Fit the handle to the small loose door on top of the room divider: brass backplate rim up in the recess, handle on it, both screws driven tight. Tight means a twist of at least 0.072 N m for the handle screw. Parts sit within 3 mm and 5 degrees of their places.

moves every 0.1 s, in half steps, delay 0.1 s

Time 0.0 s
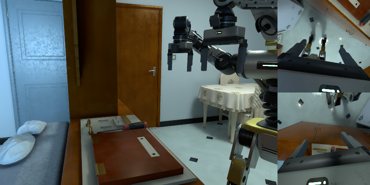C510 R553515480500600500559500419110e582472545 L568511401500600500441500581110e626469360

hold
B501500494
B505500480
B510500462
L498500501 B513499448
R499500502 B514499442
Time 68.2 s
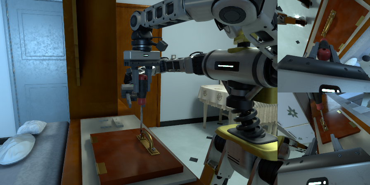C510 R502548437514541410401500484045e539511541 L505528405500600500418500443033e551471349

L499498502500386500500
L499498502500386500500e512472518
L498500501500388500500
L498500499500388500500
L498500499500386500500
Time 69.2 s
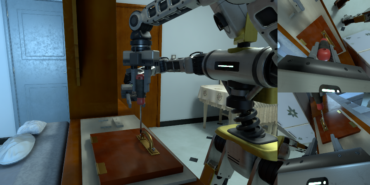C510 R502548437514541410401500484045e539511540 L504528405500600500591500459033e557458358

L501512498500404500500
L500510500500482500500e502496507
L500506500500568500500e493510488
L502504501500610500500
L502504501500618500500
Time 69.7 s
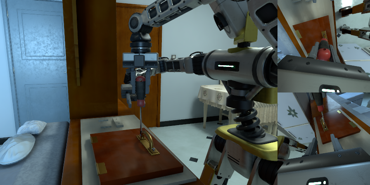C510 R502548437514541410401500484045e539511541 L505529405500600500597500474033e559456361

L502504501500620500500
L502504501500620500500
L502504499500620500500
L501504498501618498500
L501504498499618498500
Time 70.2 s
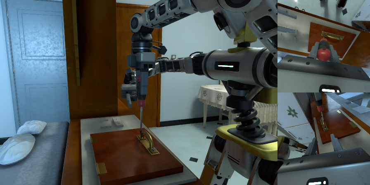C510 R502548437514541410401500484045e539511541 L505529405499600500522500402033e555463354

L502504499498620499500e488524484
L503504497500620500500
L501504496501620498500
L499504496499620498500
L499504496499618498500e490524491
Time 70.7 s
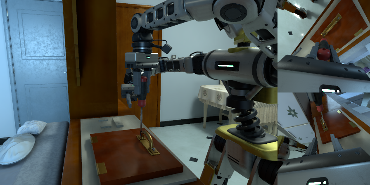C510 R502548437514541410401500484045e539511540 L505529405500600500424500436033e551470349

L501504496500618500500
L501504496500620500500
L499504498498620499500
L497504497499620498500
L497504497499620498500e493520496
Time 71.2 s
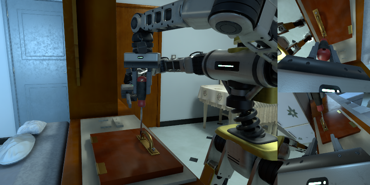C510 R502548437514541410401500484045e539511540 L505529405500600500407500538033e549476347

L497504497500618500500
L499504498500618500500
L498504499500612500500
L498504499498572499500
hold
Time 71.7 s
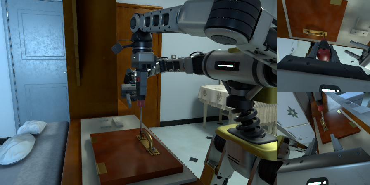C510 R502548437514541410401500484045e539511540 L505529404500600500485500599033e547482346

hold
L499504498
L499502498500498500500
L499496498500484500500
L501490498500462500500
L500488500500430500500e507480504
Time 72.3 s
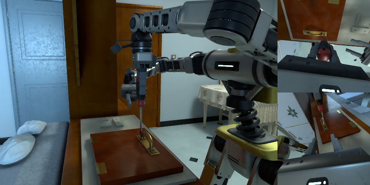C510 R502548437514541410401500484045e539511540 L505529404500600500481500598033e546482346

L502494501500402500500e510476503
L502498501500390500500
L502500501499388502500
L501500502499386502500
L501500502502386501500
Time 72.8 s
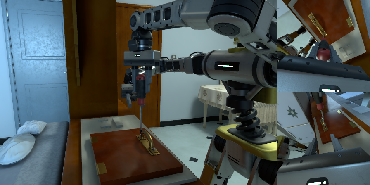C510 R502548437514541410401500484045e539511540 L505528404500600499410500543033e548477347

L499500502502386501500e511474507
L499498502500388500500
L499498502499388502500
L499500502499386502500
L500500500500386500500
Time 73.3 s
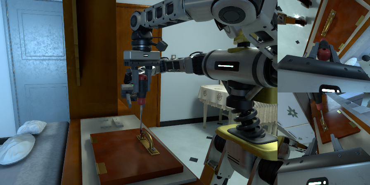C510 R502548437514541410401500484045e539511540 L505528405500600500418500443033e551471349

L499498502500388500500e513474514
L498500501500388500500
L498500501499386502500
L498500499500386500500
L500498500500388500500e516472519
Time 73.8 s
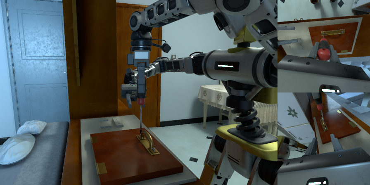C510 R502548437514541410401500484045e539511540 L505528405500600500509500400033e554465353

L498498499500388500500
L498500499499386502500
L498500499499386502500
L501500498500388500500
L501506498500388500500e517476529
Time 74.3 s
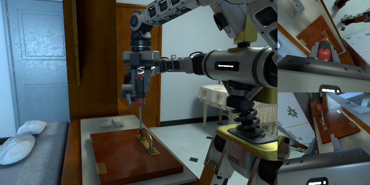C510 R502548437514541410401500484045e539511540 L505528405500600500591500459033e557458358

L499512498500402500500
L500508500500482500500
L500504500500568500500
L500504500500610500500
L500504500500618500500
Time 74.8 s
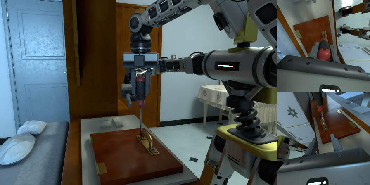C510 R502548437514541410401500484045e539511540 L505529405500600500597500474033e559456361

L502504501500618500500
L502504501500618500500
L502504501500618500500e487524480
L501504498501618498500
L501504498501620498500
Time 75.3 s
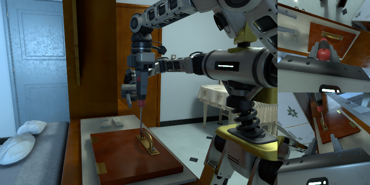C510 R502548437514541410401500484045e539511540 L505529405500600500522500402033e555463354

L502504499500620500500
L502504499500618500500
L501504498499618498500e491524487
L501504498499618498500
L501504496501618498500
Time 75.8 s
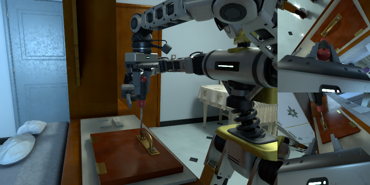C510 R502548437514541410401500484045e539511541 L505529405500600500424500435033e551470350

L499504496501620498500
L499504496501620498500
L499504498500618500500e491520494
L499504498500618500500
L499504498500618500500
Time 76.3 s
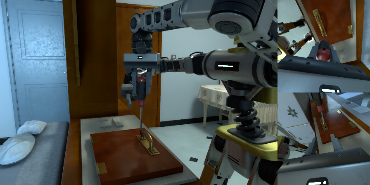C510 R502548437514541410401500484045e539511541 L505529404500600500407500538033e549476347

L499504498500618500500
L498504499500620500500
L496504499500612500500e494516500
L498504499500570500500
L498504499500526500500
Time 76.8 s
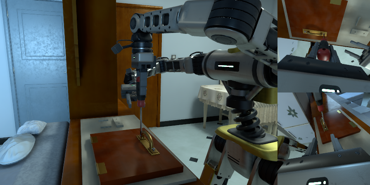C510 R502548437514541410401500484045e539511540 L505529404500600500485500599033e547482346

hold
hold
L500496500500482500500
L500490500500460500500
L500490500500428500500
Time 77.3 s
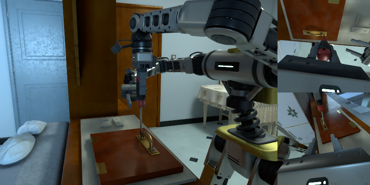C510 R502548437514541410401500484045e539511541 L505529404500600500480500598033e547482346

L502494501500402500500
L502498501499390502500
L502500501499388502500e510476503
L502500501500388500500
L502498501502386501500
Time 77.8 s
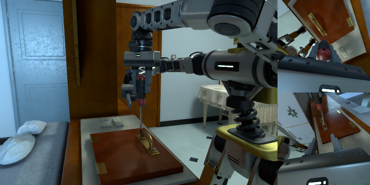C510 R502548437514541410401500484045e539511541 L505528404500600500410500543033e548477347

L499498502502386501500
L499500502500386500500e510474509
L499500502500388500500
L499498502499388502500
L499500502499386502500
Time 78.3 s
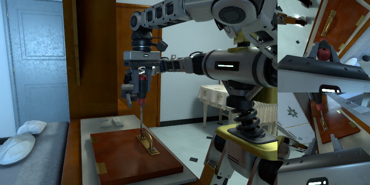C510 R502548437514541410401500484045e539511540 L505528405500600500418500443033e551471349

L499500502500386500500
L498500499500386500500e512474518
L498498499500386500500
L498498499500388500500
L498498499500388500500
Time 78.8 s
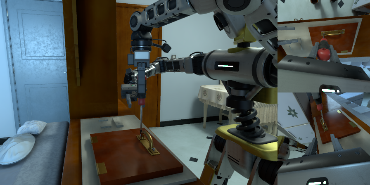C510 R502548437514541410401500484045e539511540 L505528405500600500510500400033e554465353

L498500499499388502500e517472523
L498500499499386502500
L500500500500386500500
L498500499500388500500
L499506498500388500500
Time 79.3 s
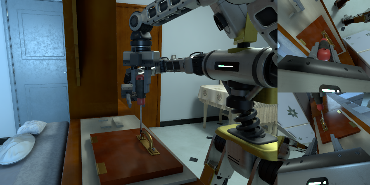C510 R502548437514541410401500484045e539511541 L505528405500600500591500459033e557458358

L501510498500402500500
L500510500500482500500
L500506500500568500500e491510487
L500504500500610500500
L502504501500618500500
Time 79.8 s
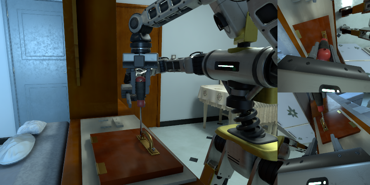C510 R502547437514541410401500484045e539511541 L505530405500600500597500475033e559456361

L502504501500620500500
L502504501500620500500
L502504501501620498500
L500504500501620498500
L502504499501620498500e488526482
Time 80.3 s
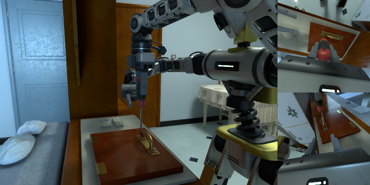C510 R502548437514541410401500484045e539511540 L505530405500600500522500402033e554463354

L502504499500620500500
L502504499500620500500
L501504498501618498500
L501504496499618498500
L501504496501620498500
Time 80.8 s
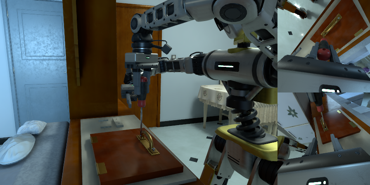C510 R502548437514541410401500484045e539511541 L505530405500600500424500435033e551470350

L499504496501620498500e490522489
L499504496498620499500
L499504498498620499500
L499504498498620499500
L497504497501620498500
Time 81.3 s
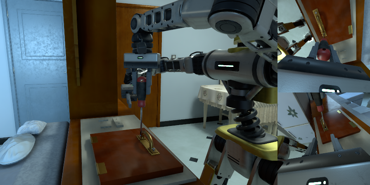C510 R502548437514541410401500484045e539511540 L505530405500600500407500538033e549476347

L497504497501620498500
L499504498500618500500e495518497
L499504498500610500500
L498504499500572500500
hold
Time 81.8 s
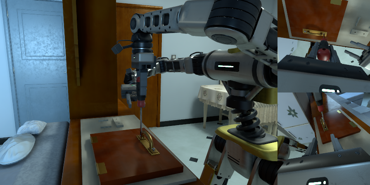C510 R502548437514541410401500484045e539511540 L505530404500600500484500599033e547481346

hold
hold
L499496498500484500500
L501490498500462500500
L501488498500430500500
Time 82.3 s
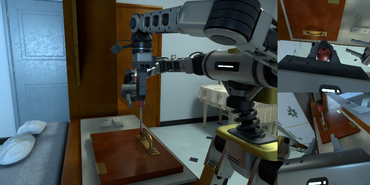C510 R502548437514541410401500484045e539511541 L505529404500600500481500598033e547482346

L502494501500402500500
L501498502499388502500e510476503
L501500502499386502500
L502500501502388501500
L500500500502388501500
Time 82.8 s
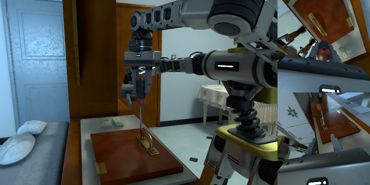C510 R502548437514541410401500484045e539511541 L505528405500600500410500543033e548477347

L500498500500386500500e510474509
L501498502500386500500
L499500502499388502500
L499500502500388500500
L499500502500386500500e511474513
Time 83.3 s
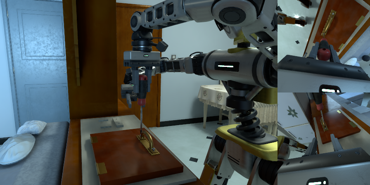C510 R502548437514541410401500484045e539511541 L505528405500600500418500443033e551471349

L498498501500386500500
L498498501499386502500
L499500502499388502500
L500500500500388500500e514472518
L498500499500386500500
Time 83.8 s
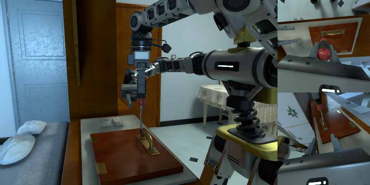C510 R502548437514541410401500484045e539511540 L505528405500600500509500400033e554465353

L498500499500386500500
L498500499500388500500
L498498499499388502500
L498500499499386502500
L501506498500386500500e517476529
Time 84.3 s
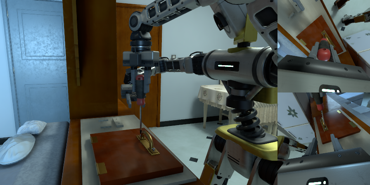C510 R502548437514541410401500484045e539511540 L504528405500600500591500459033e557458358

L501512498500404500500
L500508500500482500500
L500504500500568500500
L500504500500610500500
L500504500500618500500
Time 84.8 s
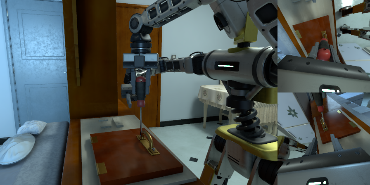C510 R502548437514541410401500484045e539511540 L505530405500600500597500474033e558456361

L502504501500618500500
L502504501501618498500e485526477
L500504500501618498500
L502504499501620498500
L502504499501620498500
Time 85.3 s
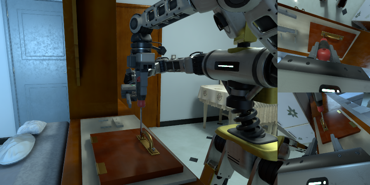C510 R502548437514541410401500484045e539511540 L505530405500600500522500402033e554463354

L502504499501618498500
L502504499501618498500e490524485
L501504496501618498500
L501504496498620499500
L501504496498620499500
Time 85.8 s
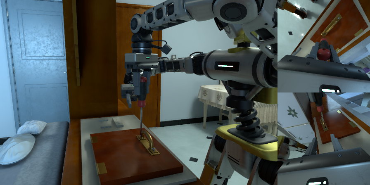C510 R502548437514541410401500484045e539511541 L505530405500600500424500435033e551470350

L501504496501618498500
L499504496499618498500e492522492
L499504498498618499500
L499504498498618499500
L497504497500620500500
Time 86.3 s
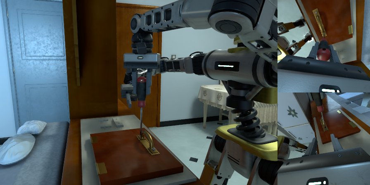C510 R502548437514541410401500484045e539511541 L505530405500600500407500538033e549476347

L497504497501620498500
L497504497500618500500e495516497
L498504499500610500500
L498504499500570500500
L498504499500526500500
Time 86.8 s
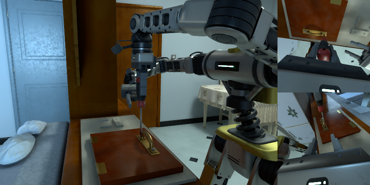C510 R502548437514541410401500484045e539511540 L505530404500600500485500599033e547481346

hold
hold
L500496500500484500500
L500490500500460500500
L500488500500428500500
